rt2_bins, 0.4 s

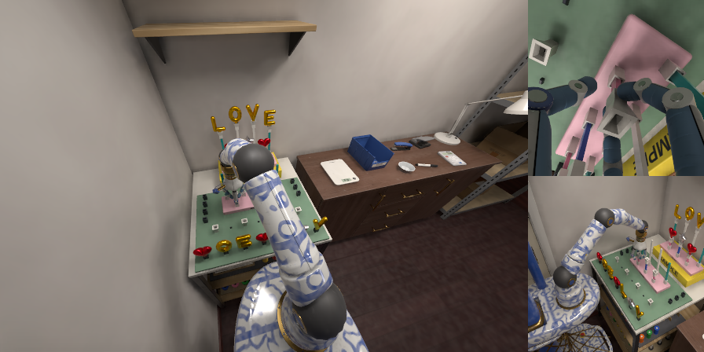R 585 136 114, -2 0 -100, 100 -1 -2, 24, tips 0 -31 147, 14 2 141, -15 2 141. Base. Head -14 45. Camera 18 131 813, 69 -17 -71, -24 -97 0

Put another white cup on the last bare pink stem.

0 128 128 130 128 128 128 206 128 127 128 140 129 132 115 129 133 128 128 128 128 128
